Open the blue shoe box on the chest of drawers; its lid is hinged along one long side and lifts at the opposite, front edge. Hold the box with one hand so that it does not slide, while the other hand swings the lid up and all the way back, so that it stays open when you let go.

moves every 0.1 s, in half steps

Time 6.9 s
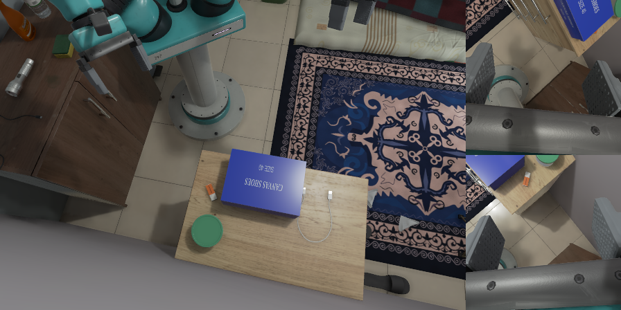C571 R433618332532575442433474430094 L559633380493584446422462450094

R500500500500500500460 L500500500500500500460
R507510500502502501460 L496510495500498500460
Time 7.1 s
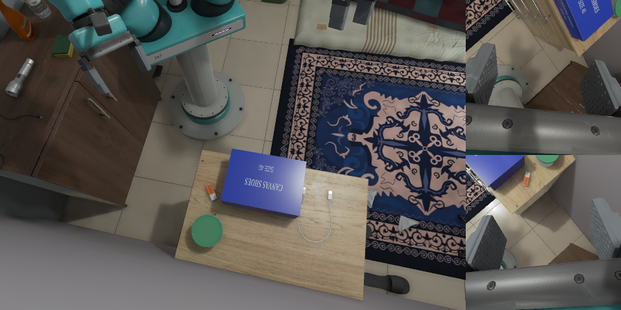C571 R433618332531575442433474430085 L559633380493584446422462450084

R517528500502506501460 L494524485499496502460
R530550503502512504460 L488544473499496502460
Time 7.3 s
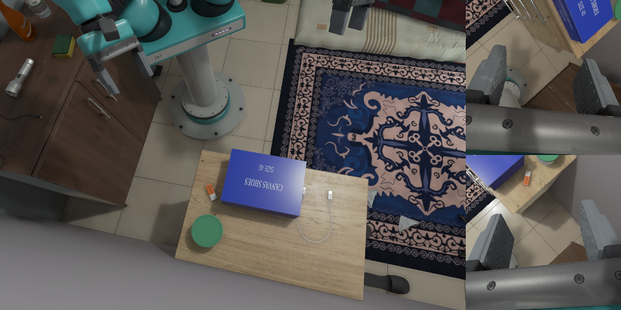C571 R436622332529576442431474432067 L558637377494584446423461449066

R541570506504516505466 L481560466496494502460
R549582504503518502500 L477570460496492502460
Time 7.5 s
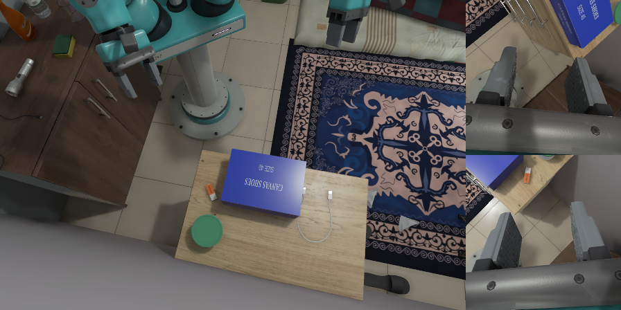C571 R441631333523577441427474437049 L556644373494583444425460448048

R548588506502518501500 L474570461496492502460
R547586508499518502500 L474568461495492504460
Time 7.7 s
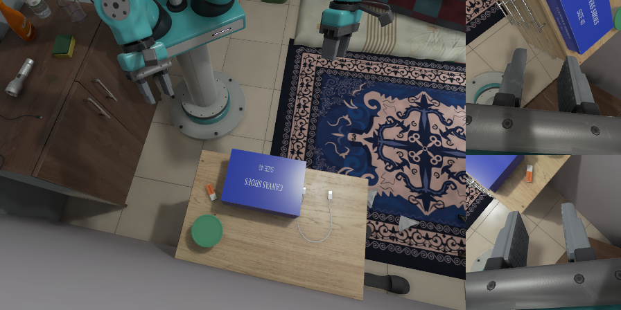C571 R446640334518578440423473442037 L553652369495582443427459446030

R548588509500518500500 L474572461494492505465
R546586509498516499500 L476572462494492505500
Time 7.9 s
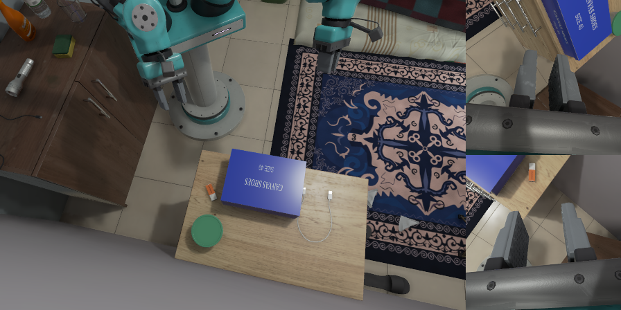C571 R451650335514577438420473447037 L550660364495581441429456445012

R544588511495516496500 L476572462495494506500
R544588511494514495500 L475572464495494506500
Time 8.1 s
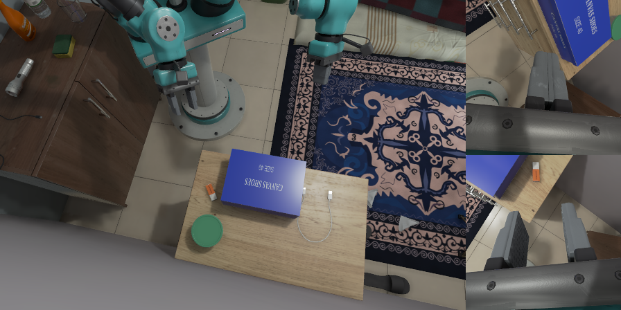C571 R456660336511576436416472453037 L547668360495580440432453444000

R543586510495514494500 L475570464494494505500
R541588508493514492500 L476572462492494507500
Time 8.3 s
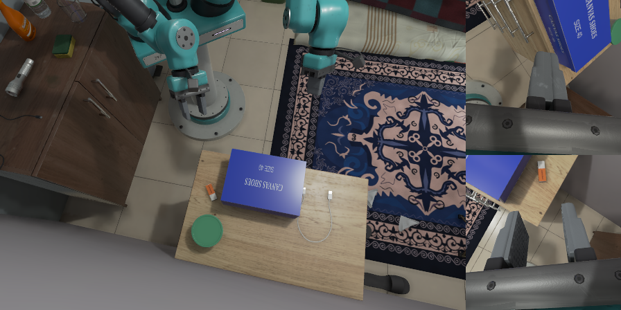C571 R461669337510574433413473458037 L545676356495578438434450444000

R541590508492512491500 L476572462491496508500
R540588510491512488500 L475570464491496508500
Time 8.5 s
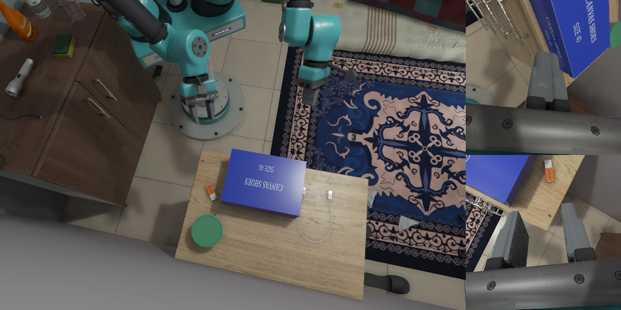C571 R466679338509571430411475463037 L542684352493576435437447444000

R540590510491510486500 L475572464493496510500
R539590512489510484500 L475572464492498511500
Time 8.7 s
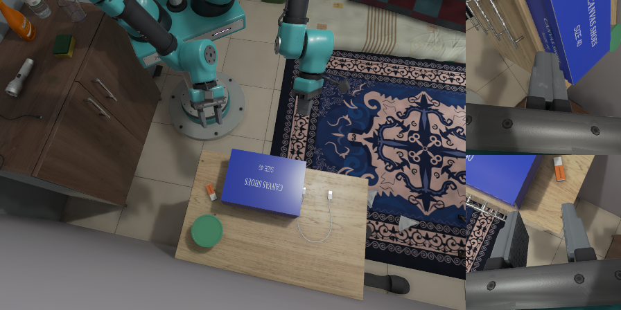C571 R470689339510568427408479467037 L539692347491574433440443445000

R539590512488508483500 L475572464490498510500
R539590512489508482500 L475572464490498510500
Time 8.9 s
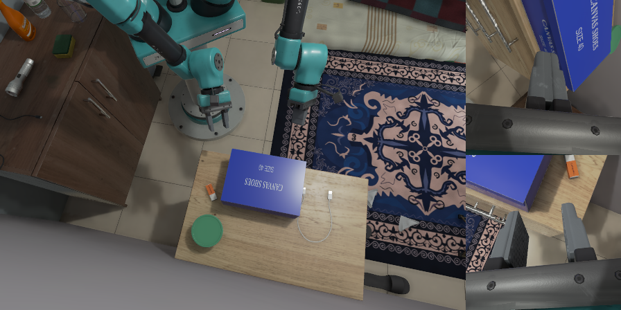C571 R474699340512564424406483471037 L536700343489571430442438446000

R534590511490506480500 L475570464490498513500
R532586511488506479500 L477568468490500513500
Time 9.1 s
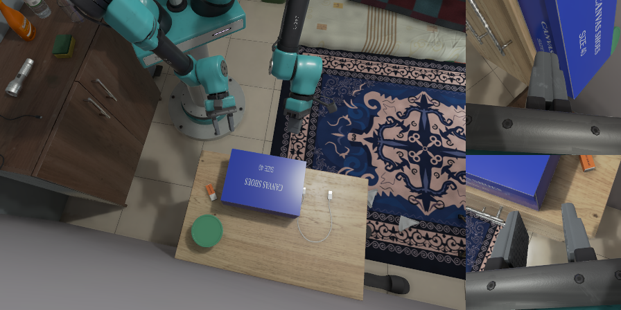C571 R478709342515560421404489474037 L534708339486568428446434448000

R526572512490504480500 L479556474492500511500
R522556511493502482500 L483544480493500510500
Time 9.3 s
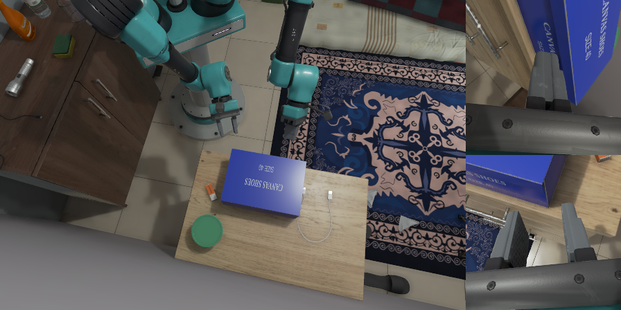C571 R481716343518555419403496476037 L532713337483565426449430450000

R514540508495502486500 L486532485494500508500
R509524504 L493520492
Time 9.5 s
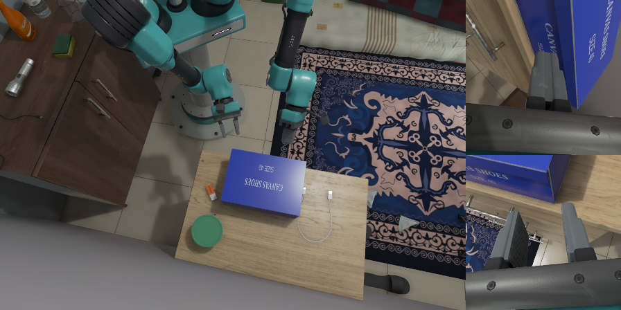C571 R482720344519553418403499477037 L530717335481563425450428452000

R504510501500500497500
L500500500
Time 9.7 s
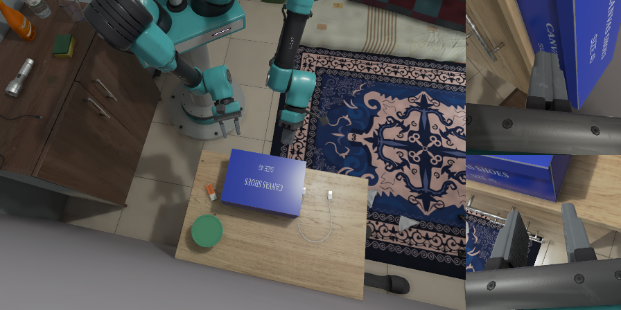C571 R483721344520553418403500477037 L530717335481563425450428452000

hold
hold
R503512482 L495512486
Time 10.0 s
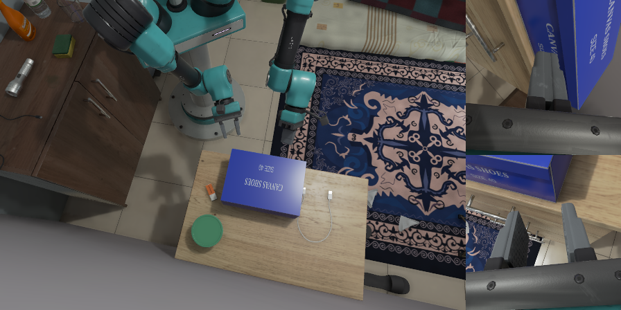C571 R482720344520553418403500477037 L530717335481563425450428452000

R508532456 L491532466
R512540444 L486544455
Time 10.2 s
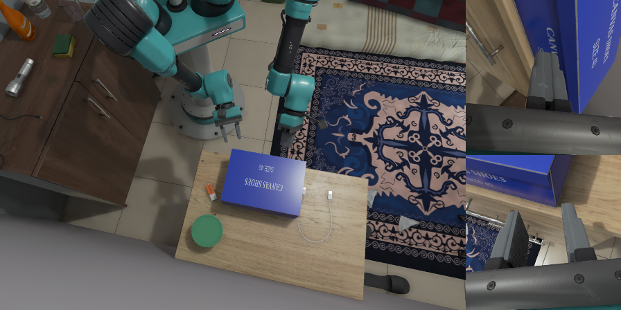C571 R483724339520553418403500477037 L529720331481563425450428452000

R512534447 L489540454
R510524457 L492528464
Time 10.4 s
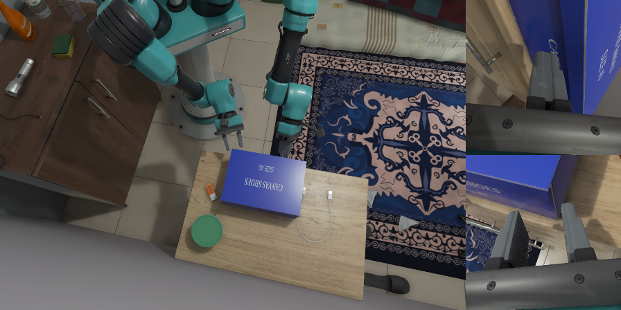C571 R485728333520553418403500477037 L528725326481563425450428452000

R506512469 L495516474
R504504485 L498506486
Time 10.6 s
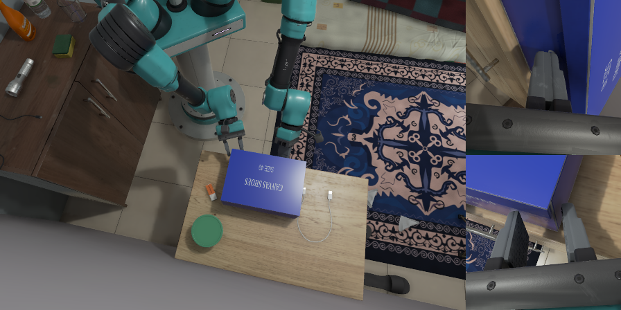C571 R485729330520553418403500477037 L527727323481563425450428452000

L499502494
R501500498
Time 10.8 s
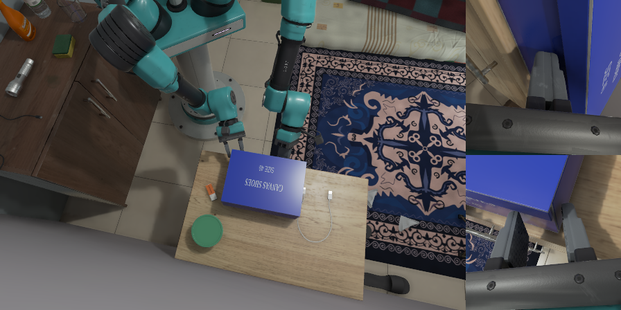C571 R486730329520553418403500477037 L527727323481563425450428452000

hold
hold
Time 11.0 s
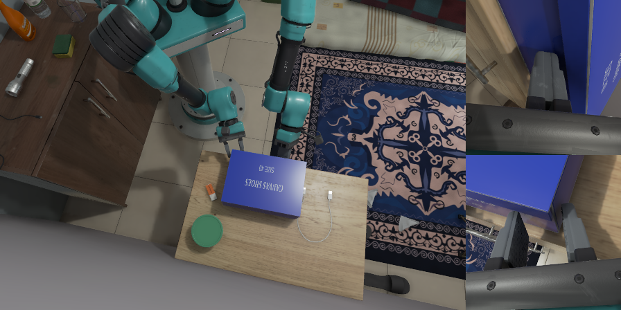C571 R486730329520553418403500477038 L527727322481563425450428452000

L500488500
L501472498499500502500
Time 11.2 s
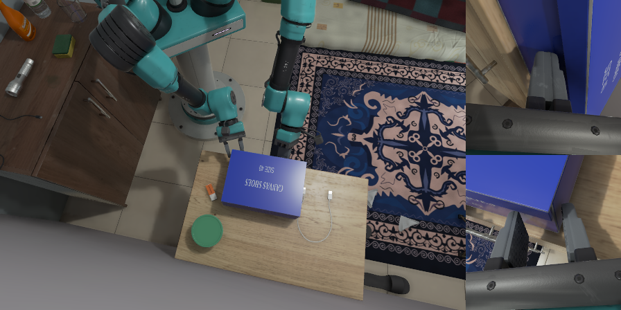C571 R486730329520553418403500477038 L527726322481563425450428452000

L501458498
L500446497
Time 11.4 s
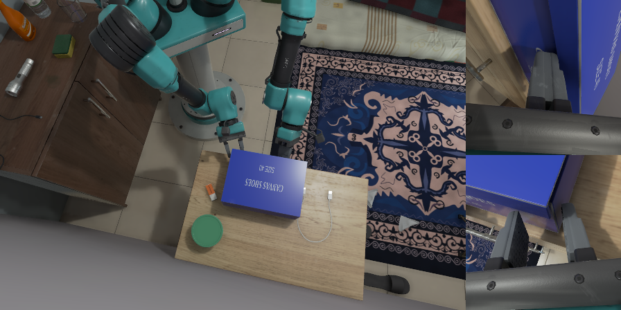C571 R486729329520553418403500477037 L527722322481563424451427452000

R501500498 L499434492
L498430483500502500500
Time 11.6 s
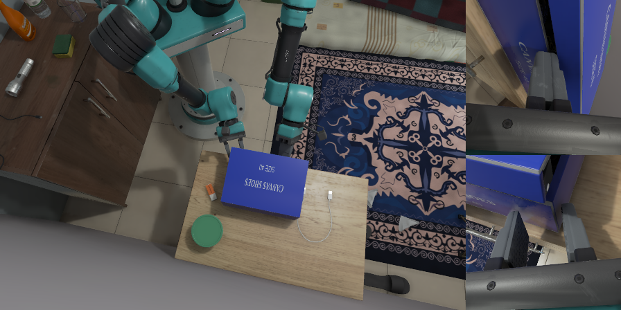C571 R486729329520553418403500477037 L527714322481563424451427452000

L495432476
L495438474500502503500
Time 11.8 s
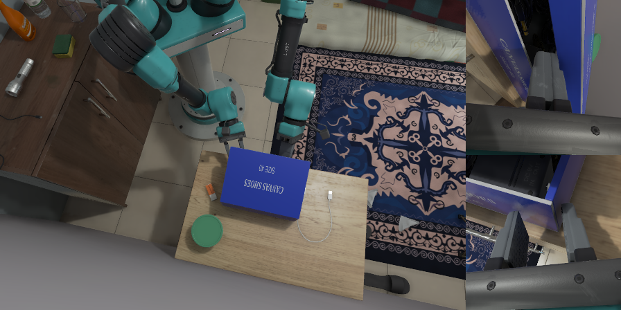C571 R486730329520553418403500477037 L527707319480563425451427452000

L495450474
L494468481499502502500
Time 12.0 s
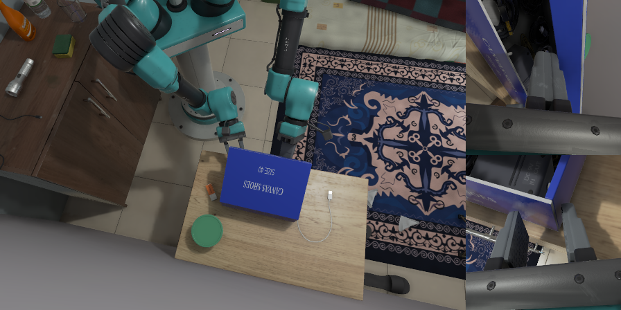C571 R486730329520553418403500477037 L526701317479563425451427453000

R498500499 L497482488
L501494496
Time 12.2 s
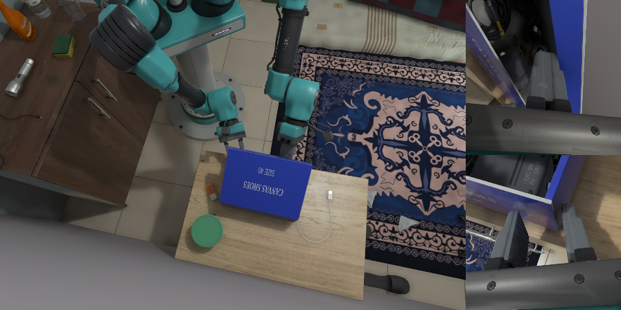C571 R486730329520553418403500477037 L526699315478562425451426453000

hold
hold
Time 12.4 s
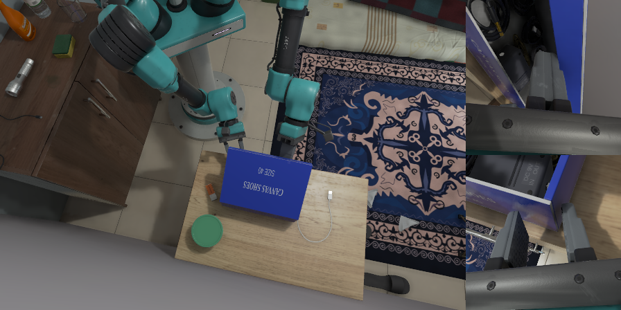C571 R486730329520553418403500477037 L526699315478562425451426453000

R499484504500512500486
R497464508500524500500
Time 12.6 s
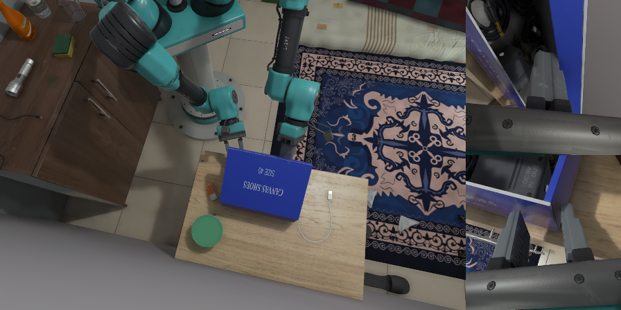C571 R486727329515553417402500482030 L526699315478562425451426453000

R494446511500528500500
R491436508500532500500
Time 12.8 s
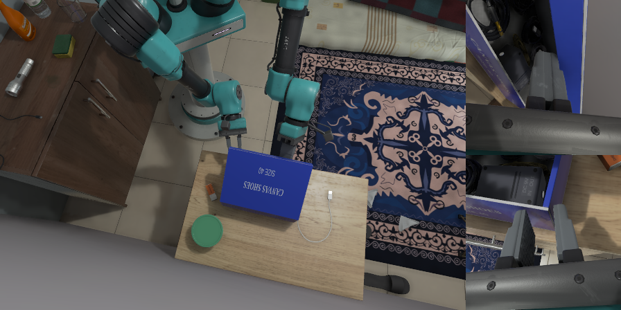C571 R485721330506553415400500494023 L526699315478562425451426453000

R492434497500534500500
R494444481500534500500
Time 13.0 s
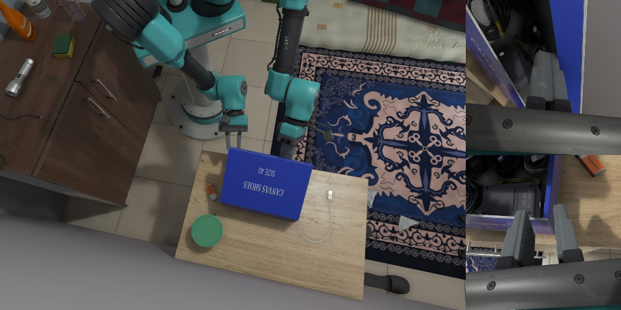C571 R484714329495553415400501506023 L526699315478562425451426453000

R492474464500532500500
R486506452500528500500
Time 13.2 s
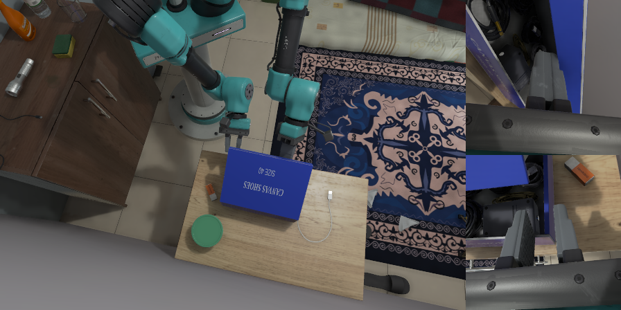C571 R483712324485553417402501518023 L526699315478562425451426453000

R486526452500518500500
R489530462
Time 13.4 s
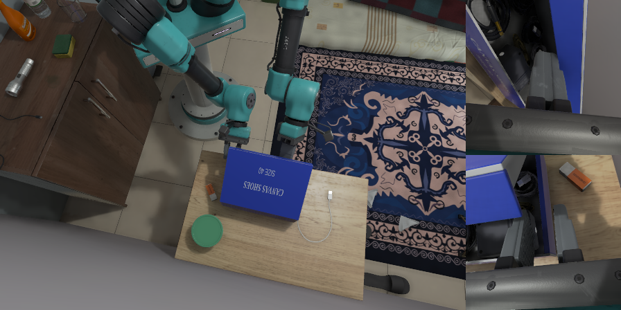C571 R481715319480553418403501523023 L526699315478562425451426453000

R494520478
hold
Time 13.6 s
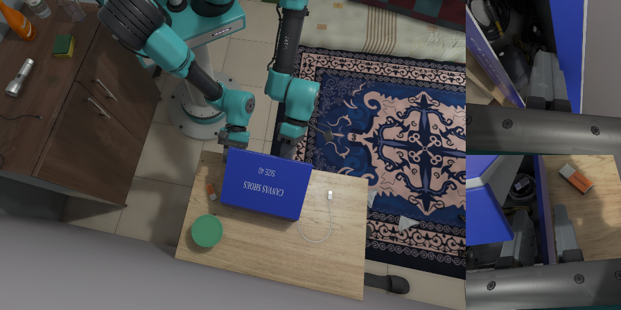C571 R481717318480553418403500523023 L526699315478562425451426453000

hold
R500500500500500500490
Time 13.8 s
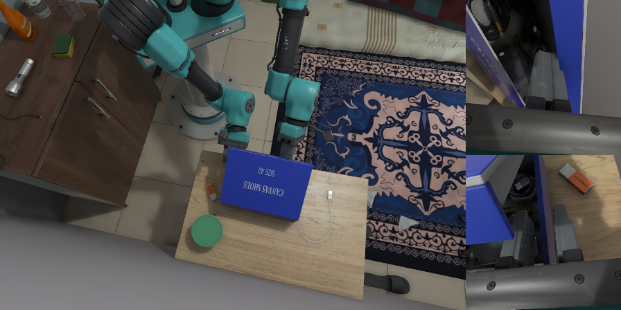C571 R481717318481553418403500523023 L526699315478562425451426453000

hold
hold
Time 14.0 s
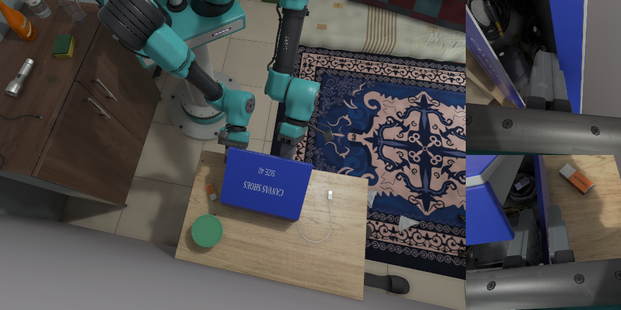C571 R481717318480553418403500523013 L526699315478562425451426453000

hold
R500500500500500500494 L500498497
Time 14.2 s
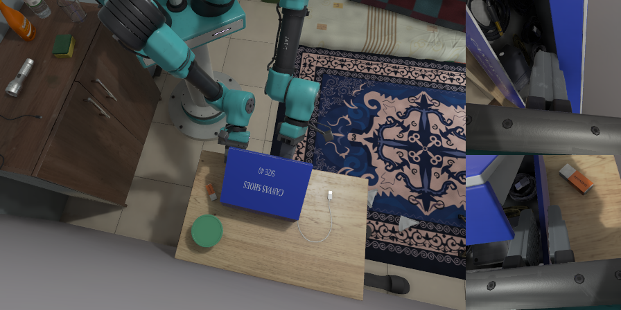C571 R481717318480553418403500523009 L526699315478562425451426453000

L499484482499502502500
L496468465499504502500
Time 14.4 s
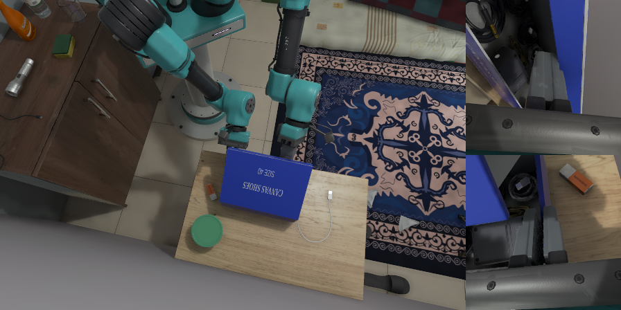C571 R481717318480553418403500523006 L525696312477561424451426454000

R500500500500500500497 L492450451496504502500
L483438442494504501500
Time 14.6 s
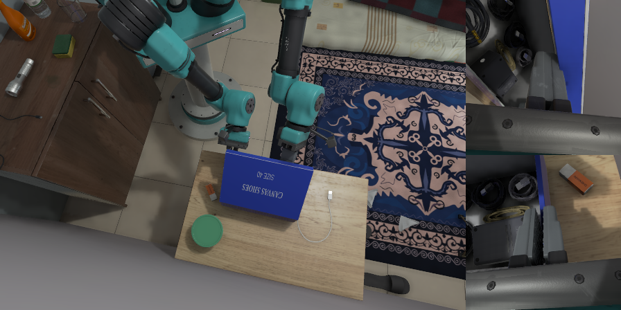C571 R481717318480553418403500523005 L524690306476560424451425456000

L480438430493502500500
R500500500500500500508 L477442418491500498500
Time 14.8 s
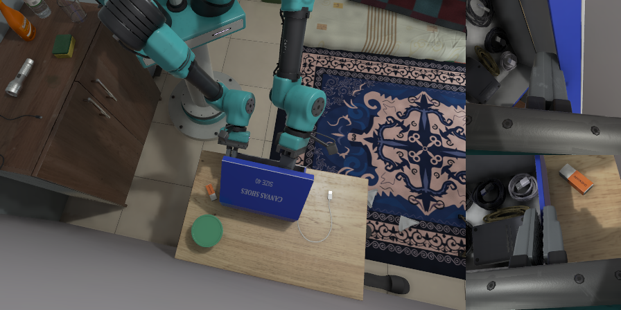C571 R481717318480553418403500523005 L522683298476558423450424458000

L476454409490500497500
L474464401487500498500
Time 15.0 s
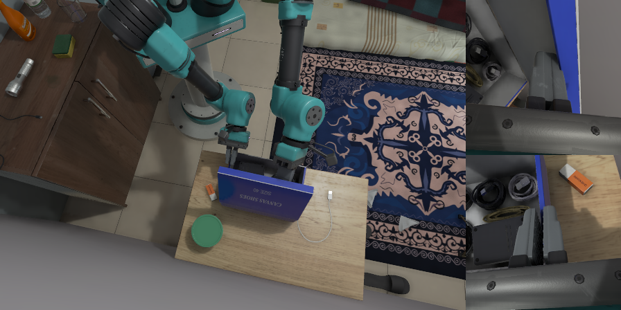C571 R481717318480553418403500524006 L519679288476556420449423461000

L476478399487500498500
L476488402488500496500
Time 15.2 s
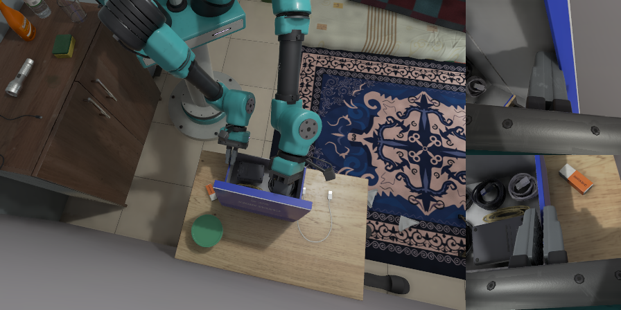C571 R481717318480553418403500524006 L516676277477552418448422465000

L476502405488498496500
L478514413487496498500
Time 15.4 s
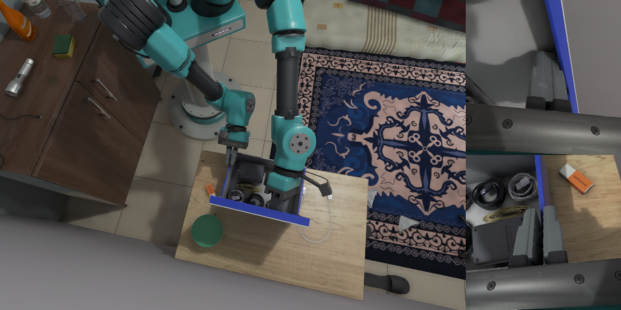C571 R481717318480553418403500523006 L513677268479549416447421468000

L481524426488496499500
L484528438490496497500
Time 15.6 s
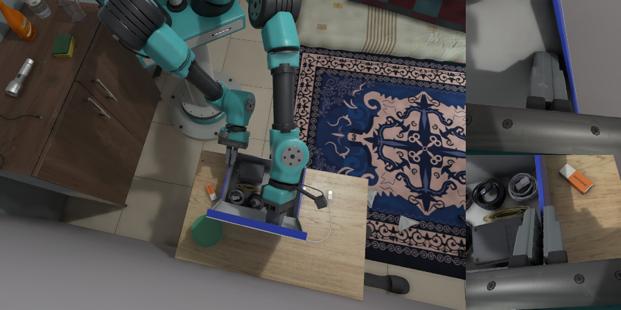C571 R481717318480553418403500523006 L511680260480546413447421470000

L489522452490496497500
L491514466491498498500
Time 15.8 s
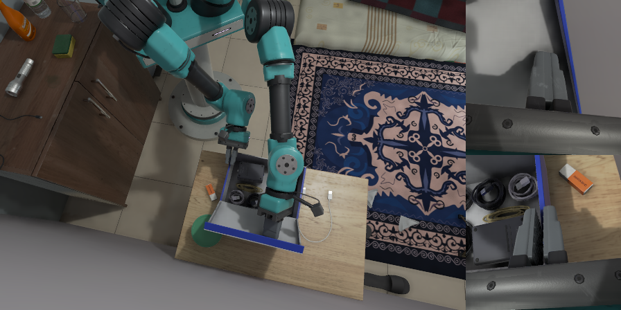C571 R481717318480553418403500523006 L510682256482543412447420472000

L496508479493498500500
hold
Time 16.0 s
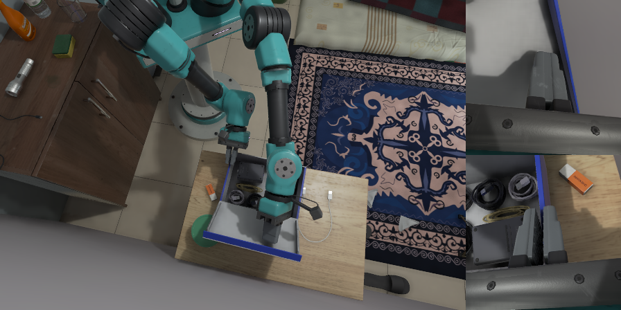C571 R481717318480553418403500523006 L509683254482541411447420473000

hold
hold
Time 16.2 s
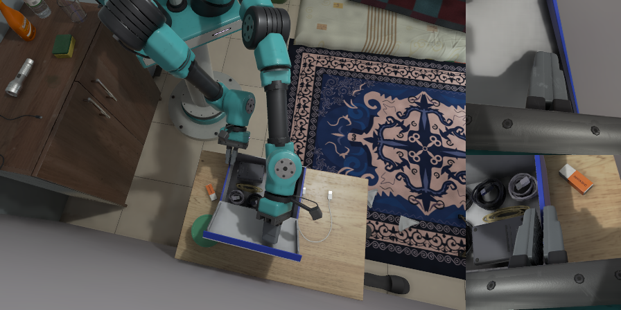C571 R481717318480553418403500523006 L509683254482541411447419473000

R500500500500500500518 L506496509503502500500
R500498500 L510492520506502499500
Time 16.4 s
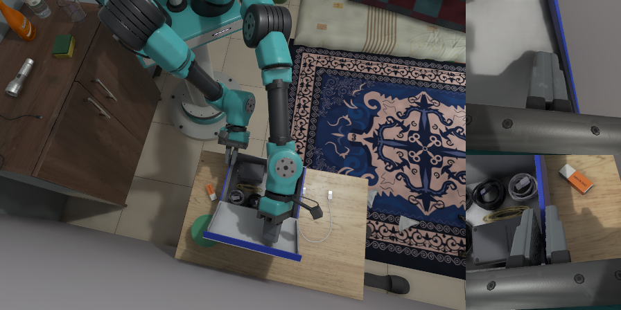C571 R481717318480553418403500523014 L510682255482542411447420473000

R501494506 L515486534508502499500
R503488512 L515482546510504500540
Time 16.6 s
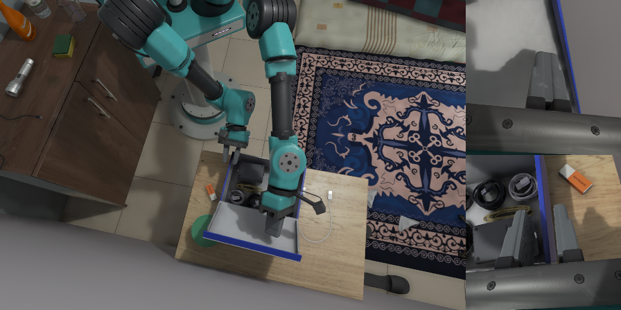C571 R481716319480553418403500523024 L512680259481545413446421471000

R506474529 L519480562512504501540
R506460545500500500536 L516482572514504501540
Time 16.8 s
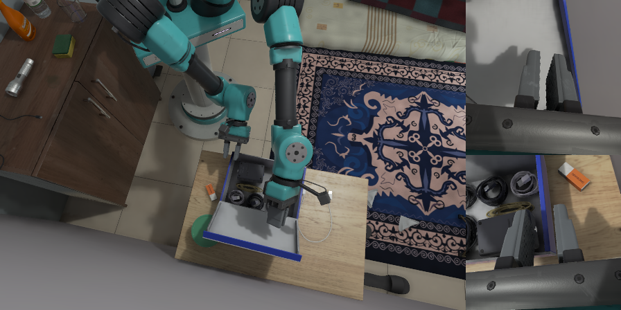C571 R481714321480553418403500523024 L513679264480548415446422469011

R506448555 L512482574513504500540
R506446559 L511486576512504501540
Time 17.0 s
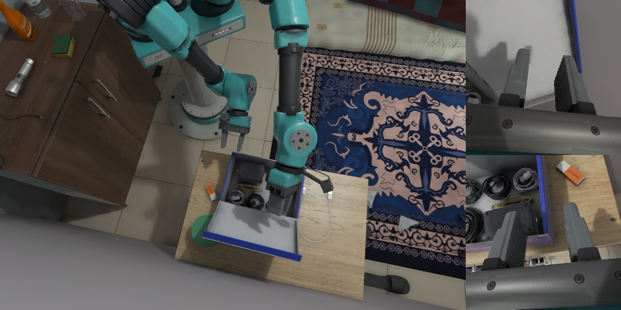C571 R482707329481553417403501523046 L515676274478553418445424465034

R502450557 L507490568510504500500
R500456550 L505492556509504502500
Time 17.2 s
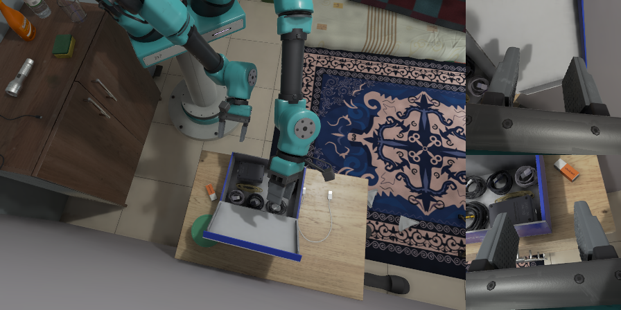C571 R483701335481553417403500523060 L516675281477555420445425464052

R498470536 L503494540507504500500
R498480523 L501498528
